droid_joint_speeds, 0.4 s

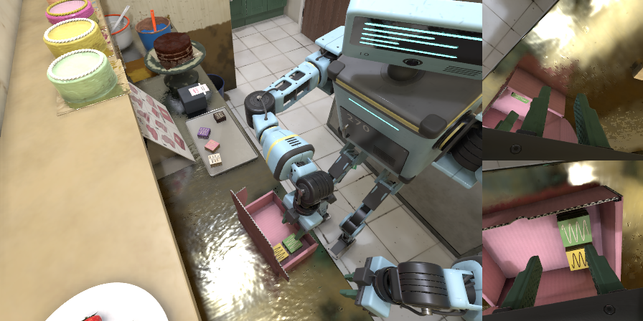R joints 111 2 -90 86 73 -89 87, 499 66 918, 21 -2 -98, 5 100 -1, 52. L joints 126 64 -102 108 102 -66 -22, 508 275 970, 17 -34 -93, 90 43 0, 30. Torso joints 419. Base. Camera 773 259 1682, -31 -52 -79, -82 57 -6

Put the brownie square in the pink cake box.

[0.01, 0.80, 0.01, 0.86, 0.02, -0.05, 0.11, 0.50, 0.00, 0.01, 0.00, 0.00, 0.00, 0.00, -0.01, 0.73, -0.001, 0.000, 0.000, 0.000]
